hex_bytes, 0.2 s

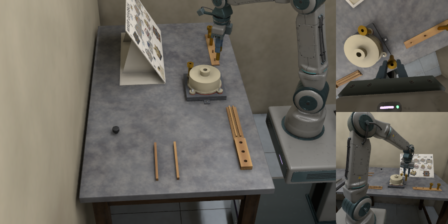R 206 1021 1576, -1 100 1, 34 -1 94, 25. Base. Camera 1161, 0 66 75, 100 0 0

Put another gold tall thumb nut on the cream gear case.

77A6057858017F83FAFFF800800800
